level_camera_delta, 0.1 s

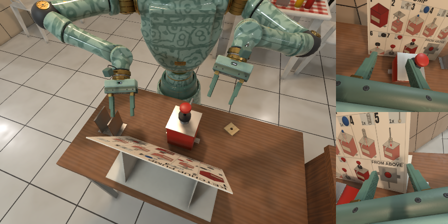R -178 539 380, 3 56 -83, -100 3 -1, 60. L 159 458 381, -37 65 -66, -88 -1 48, 60. Camera 732, -2 81 58, 100 2 0

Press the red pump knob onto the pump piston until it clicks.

done
